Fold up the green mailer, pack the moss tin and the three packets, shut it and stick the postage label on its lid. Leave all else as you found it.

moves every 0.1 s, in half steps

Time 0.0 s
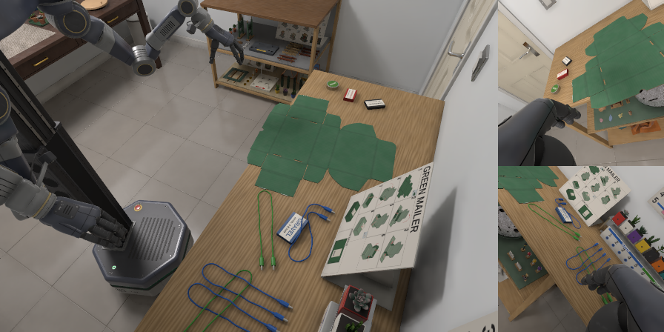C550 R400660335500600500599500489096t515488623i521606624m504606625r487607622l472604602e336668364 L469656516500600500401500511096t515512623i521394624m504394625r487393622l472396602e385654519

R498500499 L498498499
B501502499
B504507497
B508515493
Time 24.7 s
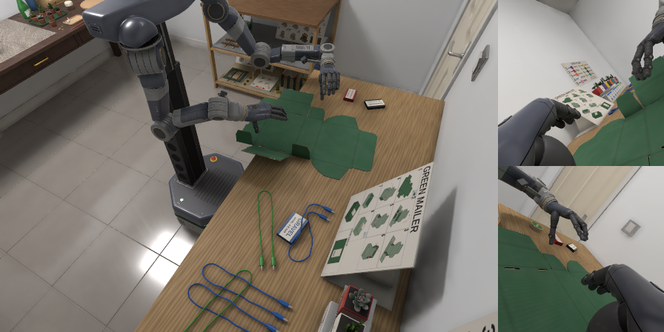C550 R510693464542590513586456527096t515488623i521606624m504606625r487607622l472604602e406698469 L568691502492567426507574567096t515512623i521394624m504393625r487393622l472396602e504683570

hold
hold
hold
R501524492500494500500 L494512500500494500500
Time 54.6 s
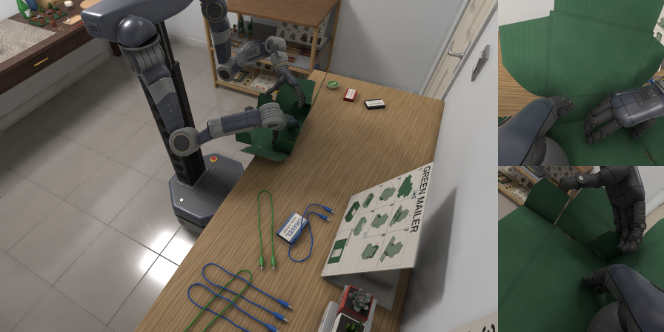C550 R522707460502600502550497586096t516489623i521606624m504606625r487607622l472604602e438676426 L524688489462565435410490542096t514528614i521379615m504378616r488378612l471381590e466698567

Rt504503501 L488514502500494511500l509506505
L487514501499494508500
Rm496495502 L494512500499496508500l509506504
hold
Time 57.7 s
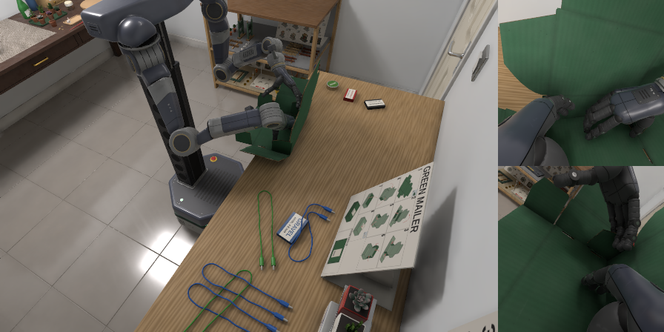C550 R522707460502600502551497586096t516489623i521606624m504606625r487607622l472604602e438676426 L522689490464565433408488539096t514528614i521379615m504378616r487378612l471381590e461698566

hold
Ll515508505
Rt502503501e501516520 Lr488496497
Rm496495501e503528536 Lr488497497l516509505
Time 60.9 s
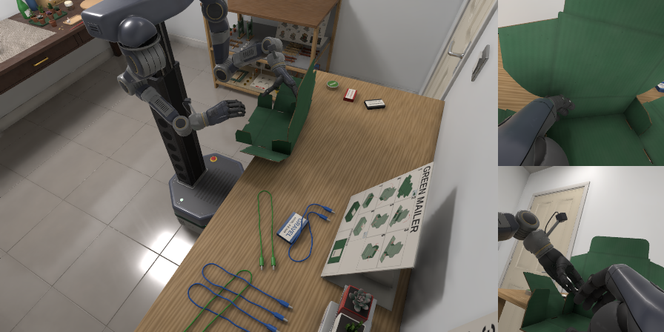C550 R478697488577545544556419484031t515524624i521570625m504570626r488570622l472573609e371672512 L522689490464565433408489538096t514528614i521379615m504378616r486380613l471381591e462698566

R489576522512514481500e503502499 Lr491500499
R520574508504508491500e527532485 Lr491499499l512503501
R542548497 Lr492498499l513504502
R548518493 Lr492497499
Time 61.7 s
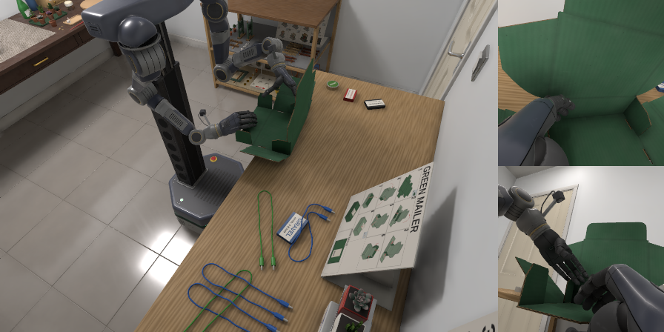C550 R492709488582539542550416479031t515524624i521570625m504570626r488570622l472573609e379681506 L522689489464565433408488538096t514528614i521379615m504378616r487380613l472383593e461698566

Lr491495497
R500500500 Ll511501499
Rt500502500i500497500m500497500r500497500l500498500 Lr492496497
R502500501500498500500t500505500i500495500m500494500r500495500l500495500 Lr492496497l510501499
R504500501503498499500i500495500r500495500 Lr492496497l510500498
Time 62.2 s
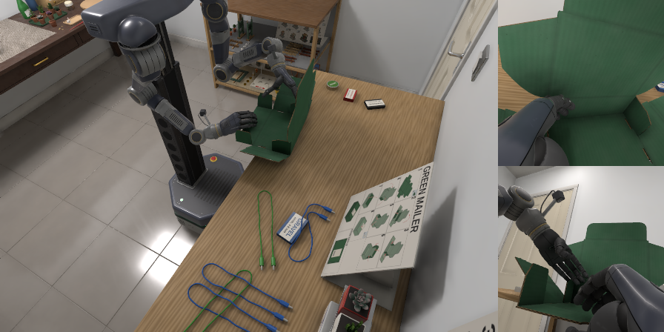C550 R492709488582539542550416479027t515526624i521567625m504567626r488568622l472571609e379682506 L522689489464565433408488539096t515527614i521379615m504378616r487379612l472382592e461698566

R504502500t500504500i500495500m500494500r500495500l500495500 Ll509500498
R503500499t500504500i500495500m500494500r500495500l500495500 Ll509499498
R504488500504498512500t500504500i500495500m500494500r500495500l500494500 Ll509499497
R507474499509498525500t500504500i500494500m500494500r500495500l500494500 Ll508498497
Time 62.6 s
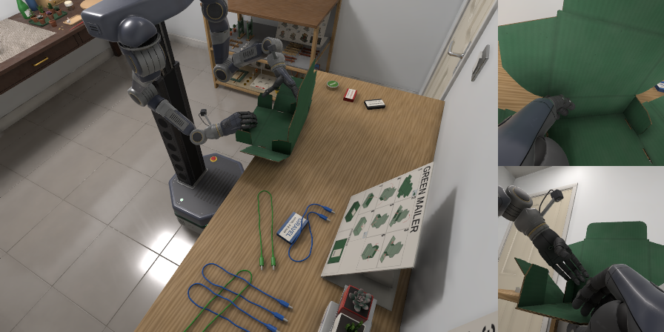C550 R493708488580540544553418478015t515530624i521561626m504560626r488562622l472564609e379682505 L522689489464565433408488539096t515527614i521379615m504378616r487378612l471381591e461698566

R508470497513500533500t500499500i500494500m500494500r500500499l500494500
R509474495514500534500i500494500m500494500r500501500l500494500 Ll508499497
R510478496514500534500i500494500m500494500l501499500 Ll509501499
R510480496514502534500t501507499i500497499m500498499l500498499 Ll509503501
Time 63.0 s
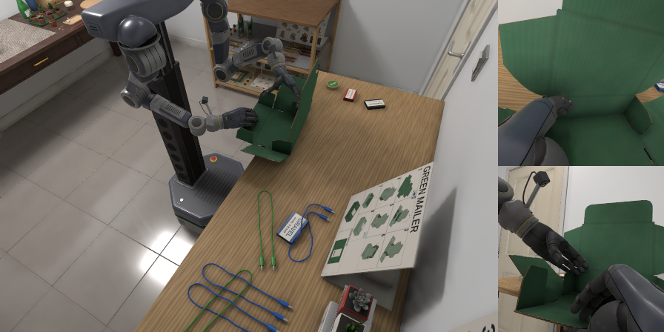C550 R494703488568554549572436471015t514524625i521554626m504554626r488562622l472560610e373681500 L522689490464565433408488538096t515527614i521379615m504378616r487375610l471379588e461698566

R513480494514502534500t503520495i500494497m501497498r500498499l500498499 Lr493501500l509502500
R515482495514500534500t505532490i499490495m501495496r500496499 Lr493501501l509502501
R515484495514500534500t506535488i499489495m501492496 Lr493502501l509503501
R516488493516500536500t504528489i499493496m500489494r500497499l500497499 Ll510503502
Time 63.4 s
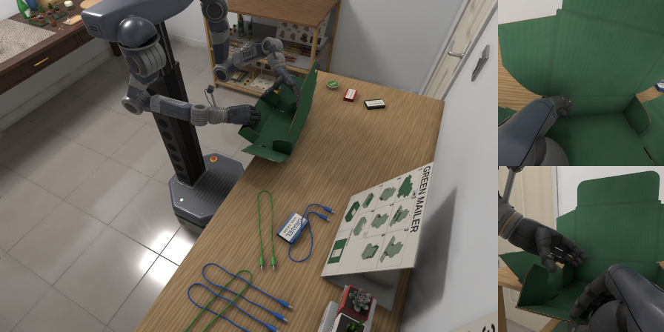C550 R496699487554564554584458466002t515534623i520546622m504556626r487561622l473560609e376685496 L522689489464565433408488538096t514528614i521379615m504378616r487376611l471379588e461698566

R518490492516500536500t503524490i500494497m500487493r501495498l500496499 Lr494502501
R516492491516502536500t503523491 Ll510504502
R517492490516502536500t504523491 Lr494501501
R517492490516500536500t505523491m502486493r500498499 Ll510504502
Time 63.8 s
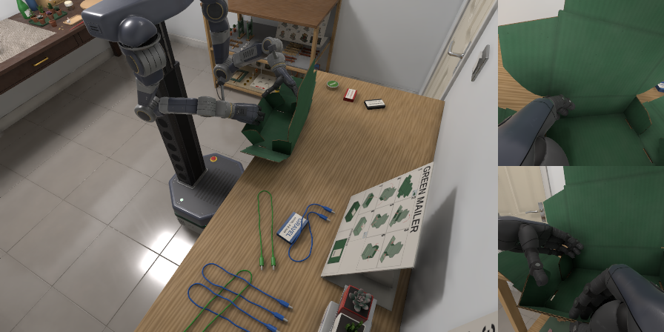C550 R500697486537569562591485463001t513534623i521545622m503556626r488558621l472559609e388692489 L522689490464565433408488538096t514527614i521379615m504378616r487379612l471381590e461698566

R517492490516500536500 Ll511505503
R516494491515502538500
R516496491515502538500 Ll511504503
R516496491514500536500 Lr493498499
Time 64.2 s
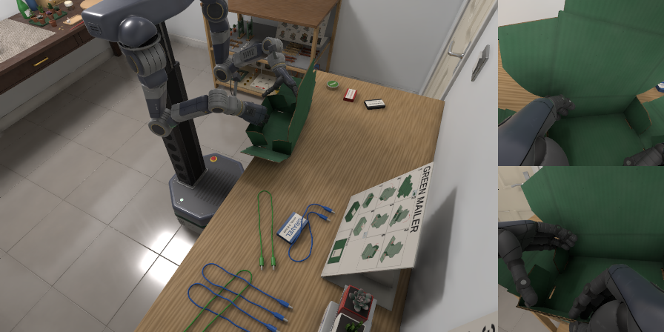C550 R503696484519570569592513462001t513534623i521545622m503556626r488559621l472559609e404698473 L523689490464565433408488538096t514528614i521379615m504378616r488380613l472382591e461698566

R516498491514500536500 Ll510503502
R516500491514500536500
R511500494511500526500 Lr493497498
hold
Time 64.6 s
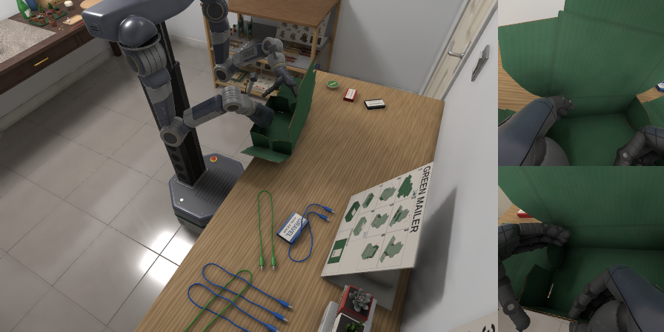C550 R507695483503566575586536465001t514534623i522545622m503556626r488559621l472559609e418697460 L523689489464565433408488538096t514528614i521379615m504378616r488379613l472382592e461698566

Ll510503501
Lr492497498
Lr492497498l510503501
L498508499500500504500t501502499i500499499m500499498r492495497l509501500
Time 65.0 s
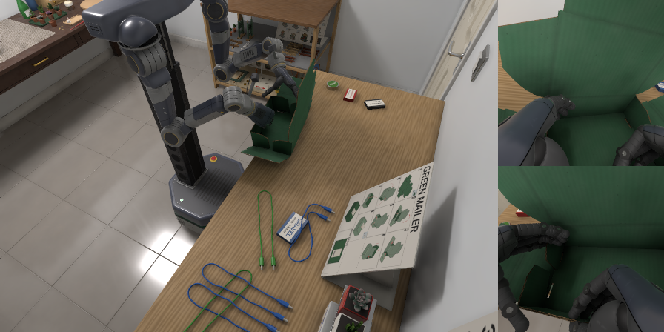C550 R507695483503566575586537465001t514534623i522545622m503556626r488559621l472559609e418697460 L523689490464565433408488538096t514528614i521379615m504378616r488379612l472382591e461698566

L496516499496500494500r492495496l509501500
L494524498488500480500r492495496
L494528500487500473500m500499500l509502501
Rt506523491m502485492 L496530500487498473500
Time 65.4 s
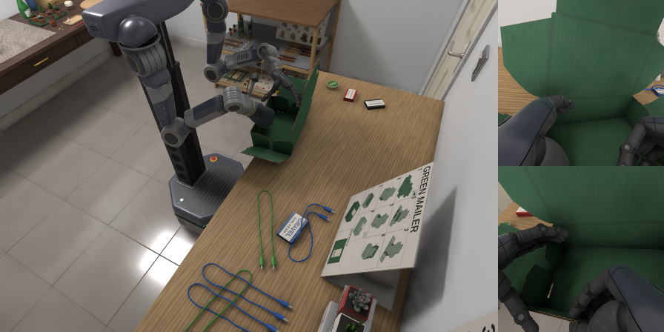C550 R507695483503566575586537465001t514534623i522545622m503556626r488559621l472559609e418697460 L522692489476565428408508539096t515529613i521378614m504377614r487375609l471380589e449697565

L498522499490498483500
L498514499r493499500l509503502
Ri498493496m498488493 Lt498499500r493500500l509503502
Lt497499500r494501501
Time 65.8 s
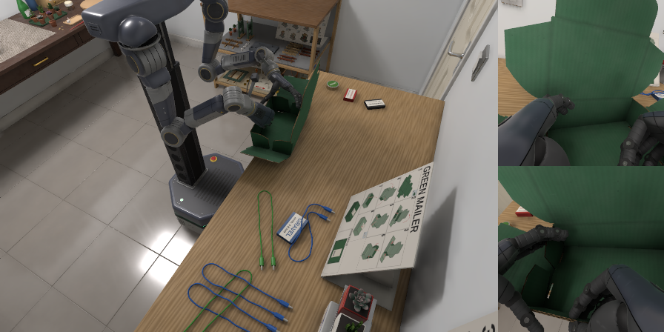C550 R507695482503566575586537465000t514534624i521546622m506554625r488559620l473559609e418697460 L522693489480564426409515538096t517531612i521378614m504377615r487374609l471380590e443696564

Lt497499500i500503502m500503502r496503502l507505504
L503510499t498500500i500505504m500505504r500511508l502506505
Rt507523491i500494497m503486492r500499500 L507506499i500505504m500505504r500506504l501505505
L509506499i500505504m500505504r499506504l500505504
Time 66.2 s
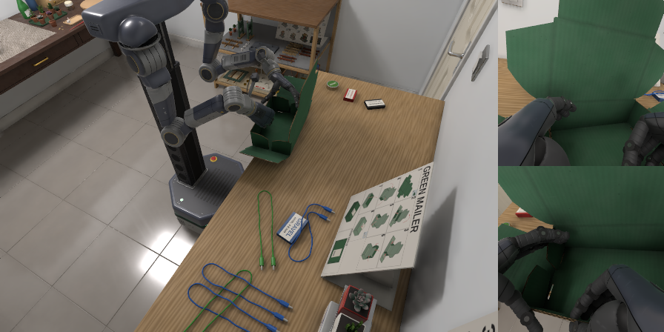C550 R507695482503566575586537464001t514535623i519546622m503555625r488558620l473558609e418697460 L523693489480564426409515538096t517532611i521382617m504382618r490381614l472384594e444696565

L511504500t498496502i500502501m500501500r498506504l500505505
Lt498494503i500503500m500501499
Li500502500
Rt505521492i500491496m500487494r500498500l499498500
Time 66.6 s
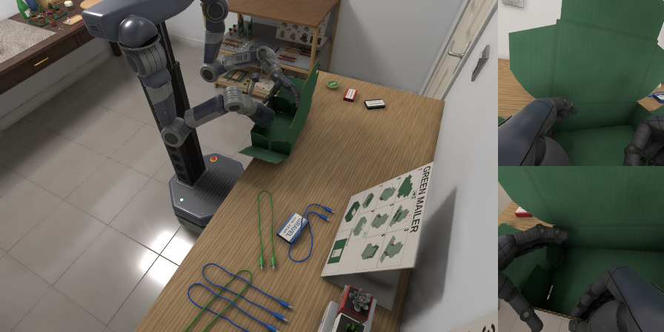C550 R507695482503565576586537464000t515535623i519547622m505554625r488558620l473558609e418697460 L524692489480564426408515537096t518529613i521386618m504383618r491385617l472388597e445697565

hold
L502508501t497498501r497502501
Lt497497502i500502502m500502502r497504502l500504503
Rr500498499l500498500
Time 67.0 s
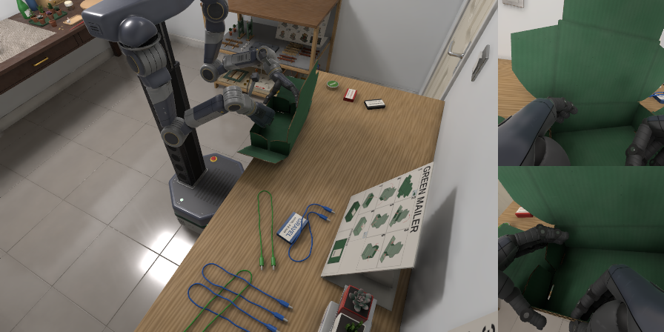C550 R507695482503565576586537464000t514535624i518546622m503553625r488557621l472557609e418697460 L524692489480564426408515537096t518524616i521387619m504384619r491386618l472389598e445697565

Li500502501
hold
Rt505522491r500499500l500497499
Rt503514496i501494497m501493496l500498500
R493502501t501502500i500499500m500499500r500499500l501500500
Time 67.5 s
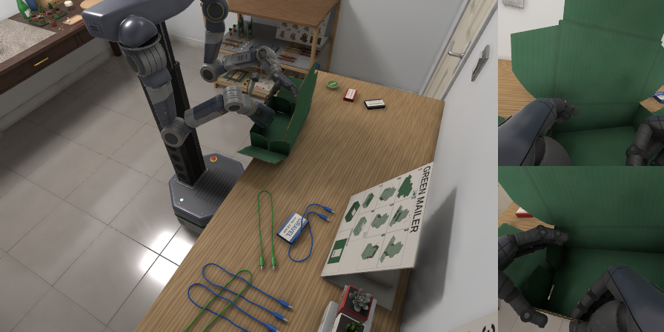C550 R507695482503565576586537464001t513534624i518546622m503553625r487556621l471556610e418697460 L524692489480564426408515537096t518523617i521388620m504385620r491388618l471390598e445697565

R493500501t500499500i500501500m500501500r500501500l500502500
R495498502t500498500i500503500m500503500r500503500l500502500
R495482502500500500500t500497500i499504500m500504500r500504500l500502500
R494444500499498497500t501494500i499509501m500508500r500507500l499509500
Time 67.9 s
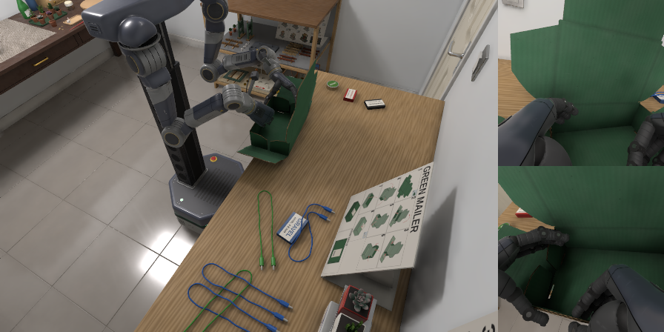C550 R506692482503566575586537464008t513531624i517551623m503557626r487560621l472559610e419696459 L524692489480564426408515537096t518523617i521388620m504385620r491388618l471390599e445697565

R490424487495492491500t501487500i499521501m500512499r500510500l500515499
R482446465485484483500t501480500i501524502m501521500r500521501l500521500 L501510498499504504500t498496502i500503502m500503502r497504502l501504503
R471472448479476477500t501479500i502526502m501524500r500520501l501523500 L499514497
R468484440476474473500t501487500i504518501r500514501 L497516497501504503500
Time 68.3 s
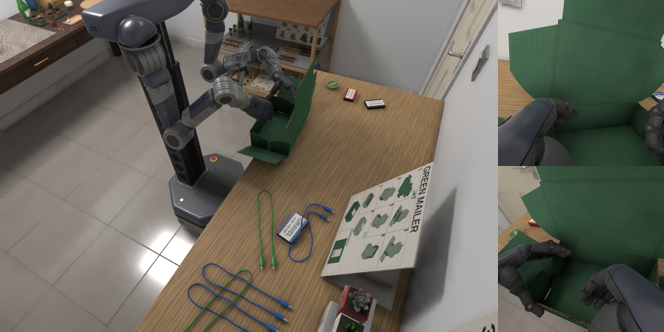C550 R502681473503574567594521473055t515510624i518579625m504581626r487581622l472586610e423695454 L524693489479564426409516539096t518521618i521391622m504388622r491390619l472392600e445697565

R471490439476474473500i503511500r500508500l501507499 L497516497m500501500
R471490439476472473500 L499514497500504504500
R471490437476472473500l500501500 L499514497
R474490436474474473500l499504499
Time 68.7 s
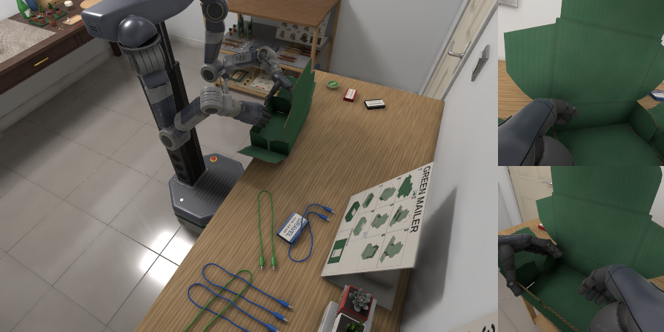C550 R495680459508584553600497491064t515507624i521586625m504586625r487586622l473587610e419695453 L523693489478564427410516541096t518521618i521391622m504388621r492390620l472393600e446697565

R474490436474474473500 Lt497501499i500499499m500499500
R473490438476474473500l499502499 Lt497502499i500498499
R476490437476474473500
R477488435474472473500l500499500
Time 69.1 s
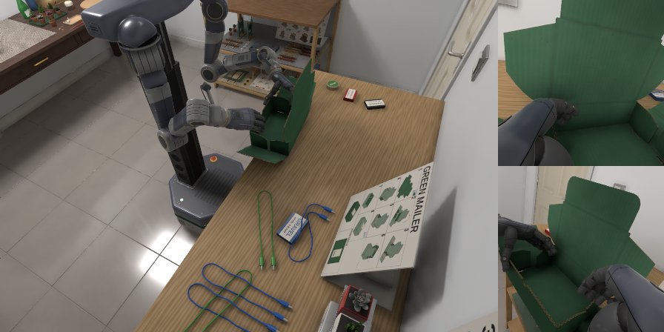C550 R490677444517590539596476513064t515507624i521586625m504586625r487587622l472589609e417695451 L523693489478564427410516541096t519523617i521390621m504387621r492390620l472392600e446697565

R476488437474472473500 Lt497498501i500501501
R478488437474474473500
R481490439476474473500 Li500501500
R488492439476474473500 Lt497499500
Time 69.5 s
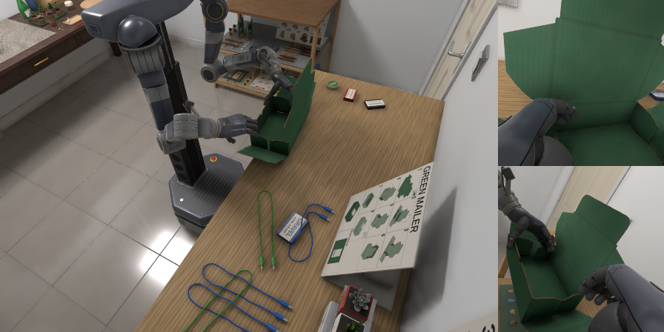C550 R486675430530592527584462537064t515507624i521586625m504586625r487587622l472589609e417693445 L523693489478564427410516541096t518522618i521391622m504387621r492390620l472392600e446697565

R493496443474474473500 Lt497501499i500498499
R498500445474474473500e496488468
R506504448474474473500 Li500499500
R511508451474474473500 Lt496497501i500501501
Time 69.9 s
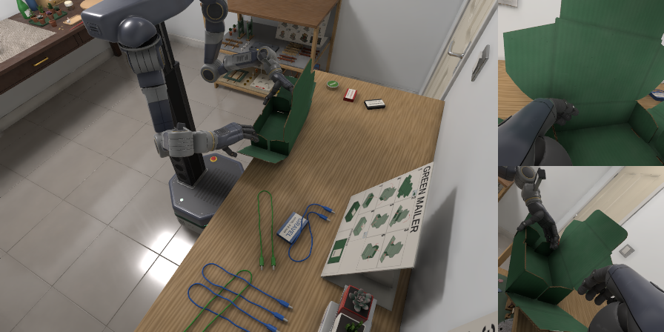C550 R486675417545588517566455560064t515507624i521586625m504586625r487587622l472589609e417690439 L523693489478564427410516541096t519524616i521389621m504387621r491390620l472392600e446697565

R516510455474474473500 Lt496495502i500502501m500501500
R519510458476474473500
R521510459476474473500 Lt497498501i500501500
R522510457474474473500 Lt497501499i500499499m500499500
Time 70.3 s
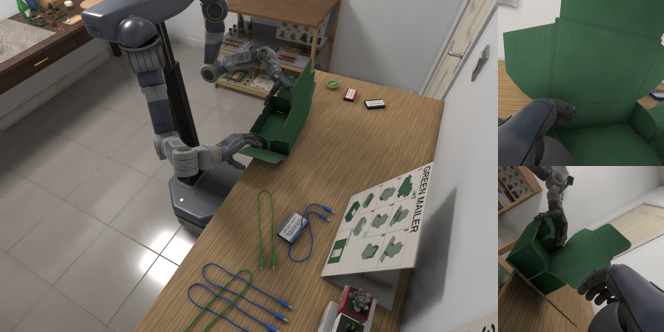C550 R491677407559579512542456580064t515507624i521586625m504586625r487587622l472589609e418687432 L523693489478564427410516541096t517521618i521391622m504388621r492390620l472392600e446697565

R522510457474474473500e498476462 Lt498502499
R523512460474476473500e494474461 Lt497502499i500498499
R521520463474476474500 Lt496500500i500499500
R521538474477478476500 Lt496496501i500502501m500501500
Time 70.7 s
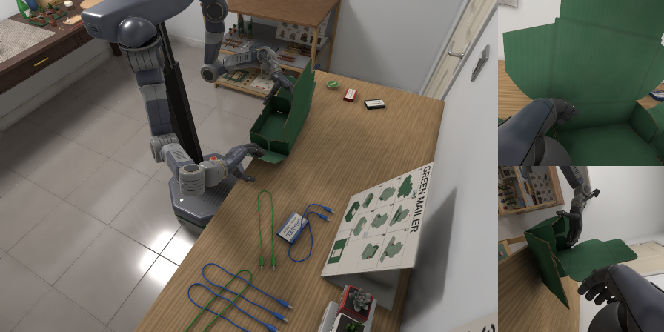C550 R496681398572568511518467593064t515507624i521586625m504586625r487587622l472589609e419682425 L523693489478564427410516541096t518523617i521389621m505387621r492390620l472392600e446697565

R520552493483484483500 Li500502501
R520556519
R520538540496500499500 Lt497499501
R520500553495506502500 Lt498501500i500499500m499500500
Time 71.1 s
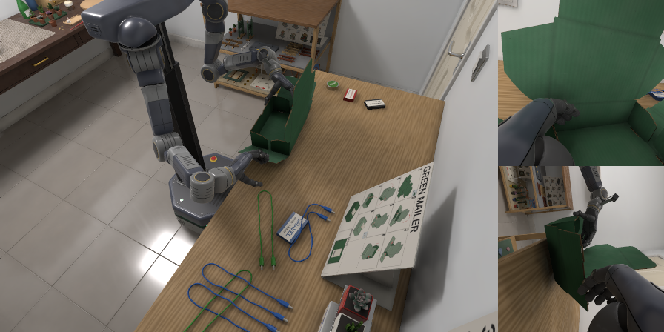C550 R500690401576564511511471595063t515507624i521586625m503584625r487587622l472589609e420684428 L524693489478565427410516540096t517520618i521391622m505388621r492390619l471392600e446697565

R521470560489510506500 Lt498502499i500498499m499499500
R522456569484514509500m501506501 Lt499502499
R523454572481518510500i501503500m502507501 Lt499502499
R523456572480522512500 Lr496504502
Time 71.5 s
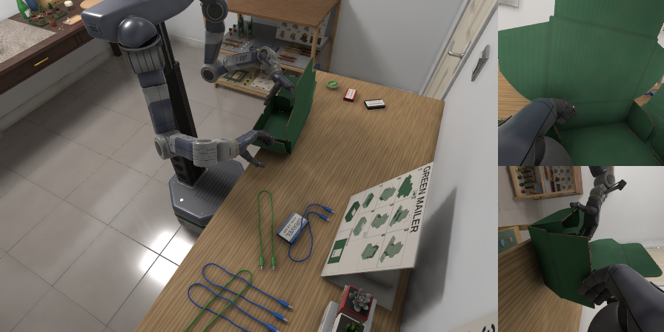C550 R505680415572569493525483595064t515507624i521586625m503586625r487587622l472589609e419688435 L524693489479564427410516540096t519523617i521389621m504387621r491388619l470392600e446697565

R522462574478524511500m502505501 Lt497497501i500502501m500501500
R523468576477524510500m502503501 Lt497495502
R522476565479520509500
R512488535490512504500m502500500
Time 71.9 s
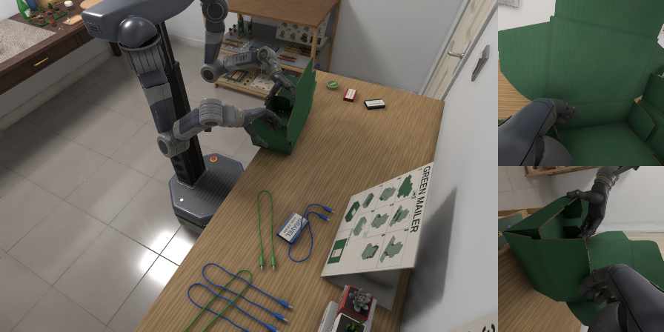C550 R509674429565571472540499592066t515507624i521587625m505589626r487587622l472589609e421690439 L524693489479564427410516540096t518520618i521391622m504387621r492388619l470392600e446697565

R503496510m501499500 Lt497497501i500502501m500503501r496506503l502504503
Rm500499500 Lt498499501
Rm500499500 Lt498500500i500501500m499502501
Rm500499500 Lt498502500i500499500m499500501
